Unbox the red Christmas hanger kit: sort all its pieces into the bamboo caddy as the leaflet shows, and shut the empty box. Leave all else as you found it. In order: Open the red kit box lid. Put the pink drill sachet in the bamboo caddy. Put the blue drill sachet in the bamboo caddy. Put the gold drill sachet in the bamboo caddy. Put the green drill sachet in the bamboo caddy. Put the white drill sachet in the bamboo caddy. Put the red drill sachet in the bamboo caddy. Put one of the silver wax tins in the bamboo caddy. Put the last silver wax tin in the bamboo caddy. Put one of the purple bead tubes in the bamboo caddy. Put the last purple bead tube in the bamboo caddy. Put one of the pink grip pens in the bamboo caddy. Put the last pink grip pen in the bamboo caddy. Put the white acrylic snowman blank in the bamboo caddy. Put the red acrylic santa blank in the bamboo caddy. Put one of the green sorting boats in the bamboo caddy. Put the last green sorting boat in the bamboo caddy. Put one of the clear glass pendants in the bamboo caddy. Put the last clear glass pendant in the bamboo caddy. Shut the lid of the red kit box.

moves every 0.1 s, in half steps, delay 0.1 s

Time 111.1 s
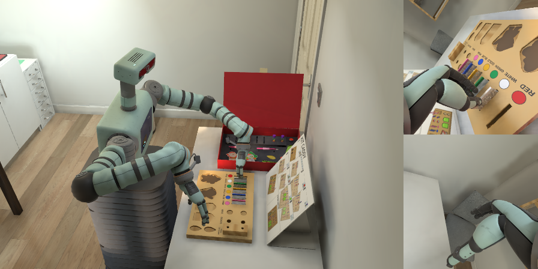C536 R486730457500600500552500415081t513490603i518589604m503590605e401698457 L532797577505600497516502599009t513471605i518450605m504450606e496753661

L514470564501468501500i500498500
L516482568501464501500e485476559
L516488568499464501500
L514490567499464501500
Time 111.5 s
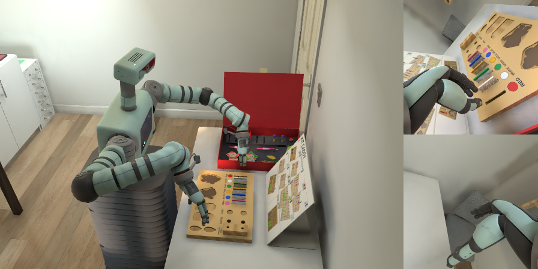C536 R486730457500600500552500415081t513490603i518589604m503590605e401698457 L535791590505600499492502600013t513473604i518448605m504448605e493747674

L514492567501464501500
L516492568501464501500
L516494568499464501500
L516496568499464501500
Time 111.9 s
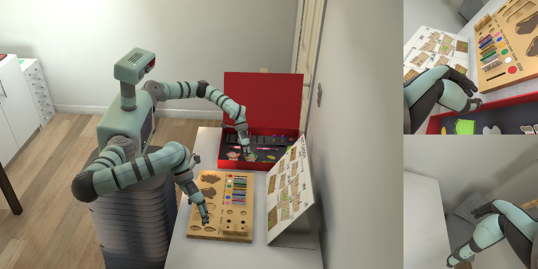C536 R486730457500600500552500415081t513490603i518589604m503590605e401698457 L539789605504600499464502593013t513473604i518448605m504448605e488744686

L513496568501464501500
L514496567501464501500
L514498567500464500500
L516498568500464500500
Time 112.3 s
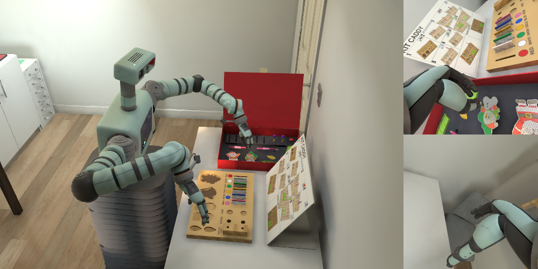C536 R486730457500600500552500415081t513490603i518589604m503590605e402698457 L543789620503600500440502580013t513473604i518448605m504448605e482740695

L514498567500464503500
L514498567500464503500
L516500568500464500500
L516500568500464500500
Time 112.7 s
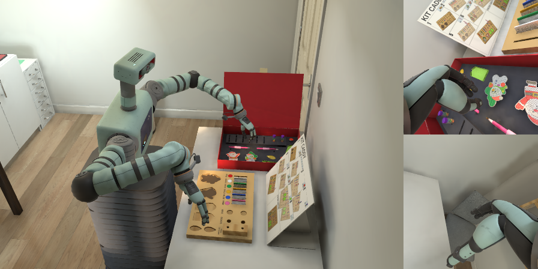C536 R486730457500600500552500415081t513490603i518589604m503590605e402698457 L546789633501600500422501563013t513473604i518448605m504448605e476737701

L514502567500464500500
L514504567500464500500
L514506567500464500500
L514510564499464501500
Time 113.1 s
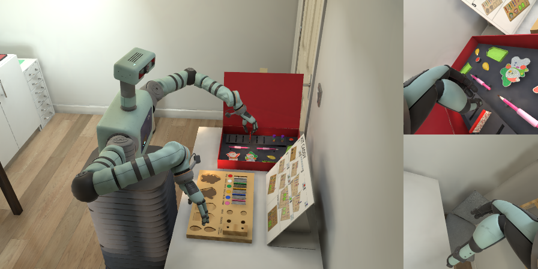C536 R486730457500600500552500415081t513490603i518589604m503590605e402698457 L550790650501600500406501535013t513473604i518448605m504448605e472735705

L512520550500472500500
L505526531500484500500
L503516514500492500500
hold
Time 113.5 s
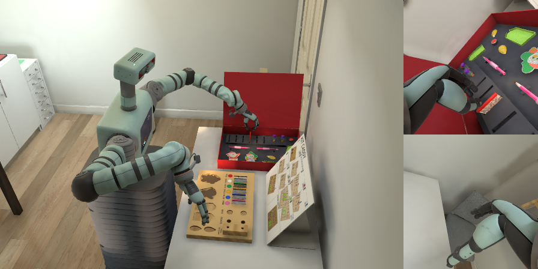C536 R486729457500600500552500415081t513490603i518589604m503590605e402698457 L553794660500600499401500516013t513473604i518448605m504448605e470736706

L497498500
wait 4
L499498499
hold
L497498500
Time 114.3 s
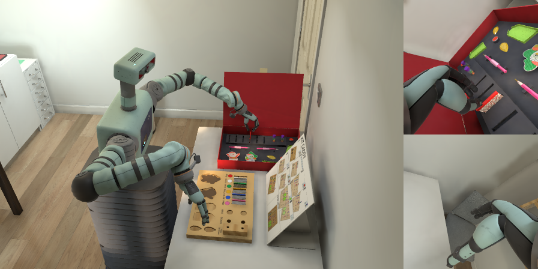C536 R486730457500600500552500415081t513490603i518589604m503590605e402698457 L553796661500600499401500514013t513473604i518448605m504448605e470737706

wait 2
L496518499
L494538500501500501500
L494544500
L497538500
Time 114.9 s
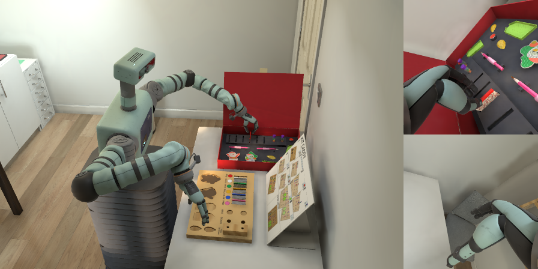C536 R486730457500600500552500415081t513490603i518589604m503590605e402698457 L553799661500600500401500514013t513473604i518448605m504448605e470739706

L497522500
hold
hold
L500496500t500498500i500503500m500502500
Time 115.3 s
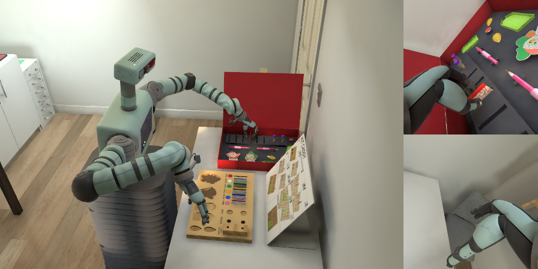C536 R486729457500600500552500415081t513490603i518589604m503590605e402698457 L553806661500600500401500514013t513473604i518448605m504448605e470743705

Lt500496500i500505500m500505500
Li500505500
Lt500496500i500506500m500505500
Lt500497500i500506500m500505500
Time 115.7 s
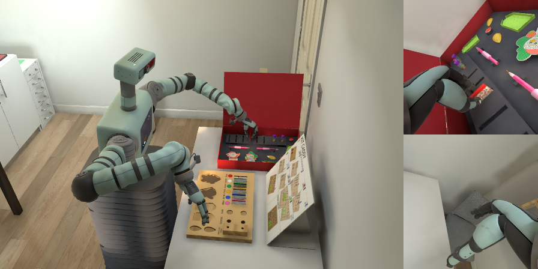C536 R486730457500600500552500415081t513490603i518589604m503590605e402698457 L553806661500600500401500514005t513470604i518452606m504452605e471743704

Lt500497500m500505500
Lt500499500i499503499m500500499
Lt501494498i499504498m500500499
Lt501491497i499505498m500501499
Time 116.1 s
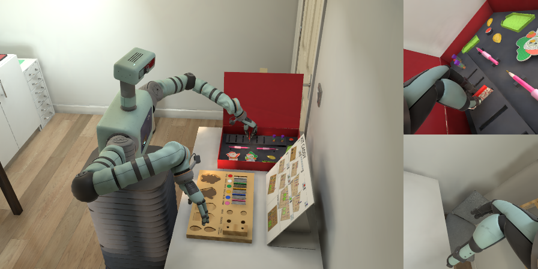C536 R486730457500600500552500415081t513490603i518589604m503590605e402698457 L553806661500600500401500514002t513470605i518456606m504455605e471743705

Lm500502499
Li500506498m500503499
hold
hold
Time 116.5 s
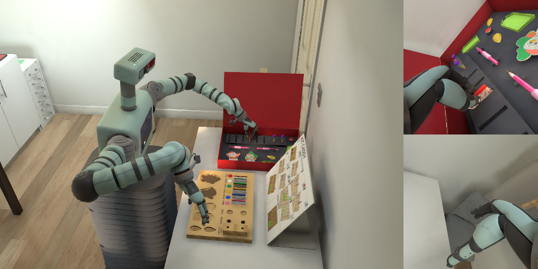C536 R486730457500600500552500415081t513490603i518589604m503590605e402698457 L553806661500600500401500514000t513468604i518455606m504455605e471743704

L497474500
L497446500
L496422496500504500500
L492408486500508500500
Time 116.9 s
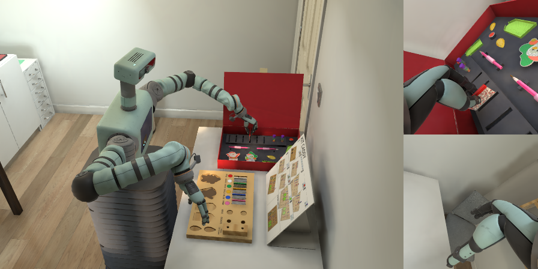C536 R486730457500600500552500415081t513490603i518589604m503590605e402698457 L553801661500600500401500514000t513468604i518456606m504455605e470740705

L489418466500520500500
L487436449500530500500
L484454443500534500500
L483466442500536500500
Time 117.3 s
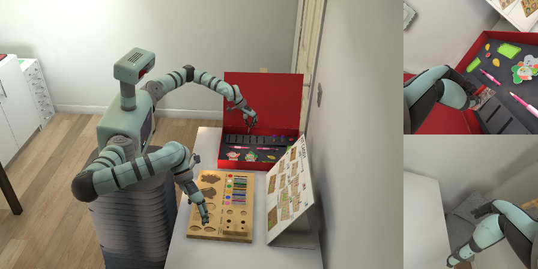C536 R486730457500600500552500415081t513490603i518589604m503590605e402698457 L550783652500600501405500531000t513468604i518456606m504455605e471732706

L483474439499538499500
L483480439497536500500
L481486440499536501500
L483488439500536500500
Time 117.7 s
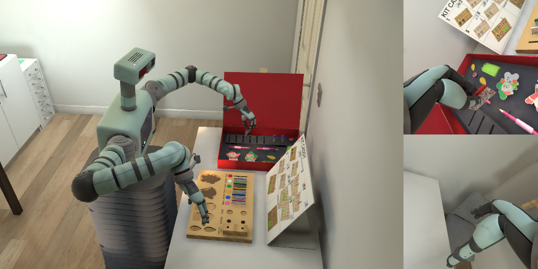C536 R486730457500600500552500415081t513490603i518589604m503590605e402698457 L547778638501600500417500556000t513468604i518456606m504455605e474732704

L484492440500536500500
L484494440500536500500
L481498440497536500500
L481502440497536500500
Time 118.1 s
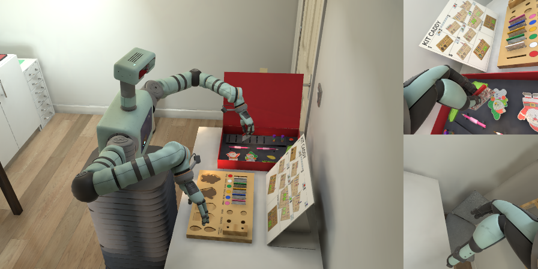C536 R486730457500600500552500415081t513490603i518589604m503590605e402698457 L543777624501600500437500577000t513468604i518456606m504455605e480734699

L484504440500536500500
L484506440500536500500
L483508439499536499500
L483512442499536499500
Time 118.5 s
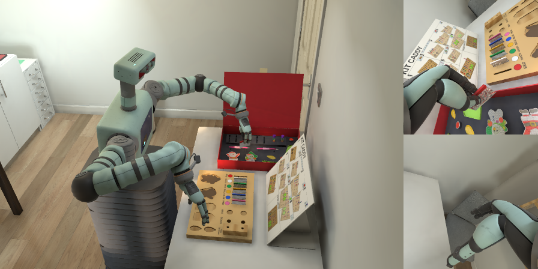C536 R486730457500600500552500415081t513490603i518589604m503590605e402698457 L540779611501600500461501592000t513468604i518456606m504455605e486738691

L483516442499536501500
L483520442500536503500
L484526440500534506500
L487532443500534508500
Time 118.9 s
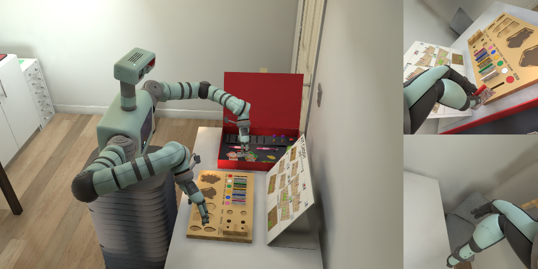C536 R486730457500600500552500415081t513490603i518589604m503590605e402698457 L537782599499600499485501599000t513468604i518456606m504455605e492743680

L490540446498532513500
L489548452500528514500
L492548469500518508500
L495544486499508504500
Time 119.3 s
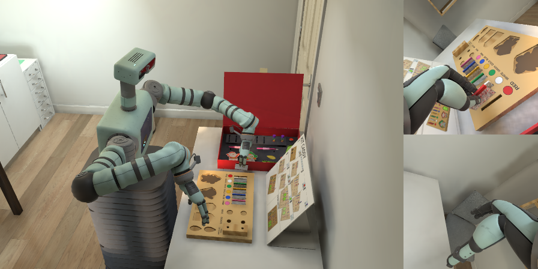C536 R486730457500600500552500415081t513490603i518589604m503590605e401698457 L534793585489599501511501599000t513468604i518456606m504455605e496749665

L497526497
hold
hold
L497496503
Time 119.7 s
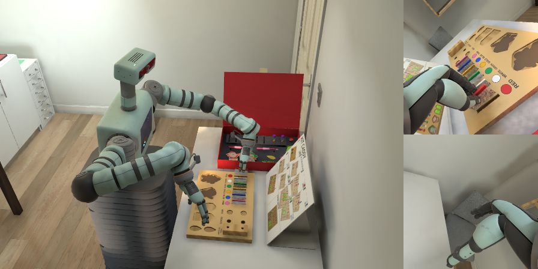C536 R486730457500600500552500415081t513490603i518589604m503590605e401698457 L534799584488599500513501599000t513468604i518456606m504455605e496753661

hold
hold
L499500504497498497500
L499502504494496497500
L497506503496496499500
